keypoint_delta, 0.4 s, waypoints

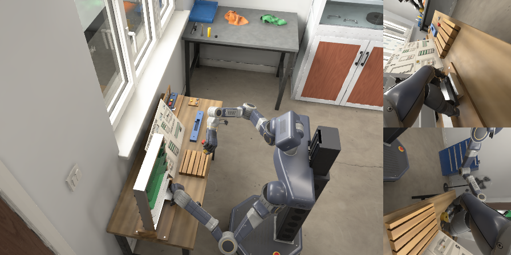R 73 1464 1126, -50 85 -19, 34 0 -94, 10, tips 15 31 124, 15 67 125, 6 45 63, -10 43 56, -22 42 51. L -113 1569 881, -45 89 9, -18 0 -98, 61, tips 15 5 125, 15 -97 126, 7 -45 63, -10 -43 56, -22 -42 51. Base. Camera 1617, -1 74 67, 100 1 0

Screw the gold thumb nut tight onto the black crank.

R500500500504500491497500509t500512497i502487497r500500500l500500500 L500500500498500489501500510t500507498i500491497m500501509r500502505l500502505 B500500500
